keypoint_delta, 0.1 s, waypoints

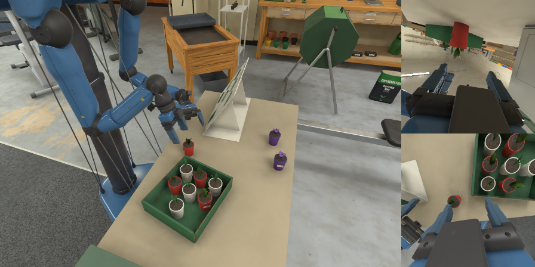R -97 596 692, 30 95 -10, -32 1 -95, 78. L -58 666 843, 27 13 -96, 96 4 27, 94. Base. Camera 1573, -2 65 76, 100 3 0

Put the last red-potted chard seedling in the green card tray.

R504501510503498501504499501 L509491525503494501503500499 B500500500
